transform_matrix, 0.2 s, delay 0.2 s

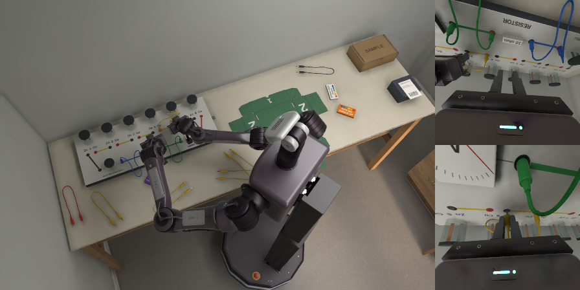R 698 -56 922, 62 -17 -76, 26 97 0, 11. L 682 123 1015, 59 -24 -77, 38 93 0, 20. Base. Camera -95 577 2612, 28 -36 -89, -79 -62 0
right matrix: -0.739 0.259 0.622 0.698 0.198 0.966 -0.168 -0.056 -0.644 -0.001 -0.765 0.922; gripper: 0.011
left matrix: -0.710 0.379 0.594 0.682 0.289 0.925 -0.245 0.123 -0.642 -0.002 -0.766 1.015; gripper: 0.020
base: 0.000 0.000 0.000

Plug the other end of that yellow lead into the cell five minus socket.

right matrix: -0.741 0.260 0.619 0.698 0.198 0.966 -0.169 -0.057 -0.641 -0.003 -0.767 0.901; gripper: 0.000
left matrix: -0.710 0.379 0.593 0.682 0.289 0.925 -0.246 0.123 -0.642 -0.003 -0.767 1.015
